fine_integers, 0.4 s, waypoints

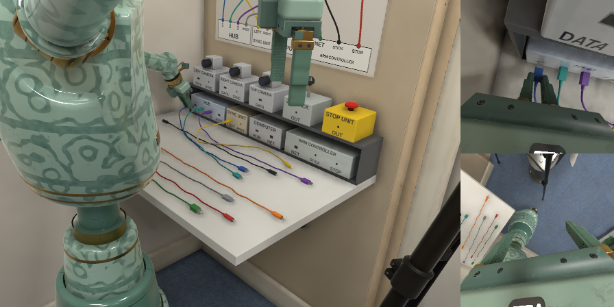R 349 -297 451, 0 0 -100, 0 -100 0, 110. L 220 777 56, 40 30 -87, 61 -79 0, 16. Base. Camera 205 -860 611, 11 90 -43, 99 -10 4
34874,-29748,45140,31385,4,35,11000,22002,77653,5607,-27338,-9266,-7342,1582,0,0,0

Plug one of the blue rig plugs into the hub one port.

34883,-29750,45136,31386,2,31,11000,23031,78452,5643,-27331,-9259,-7322,0,-13,-18,7
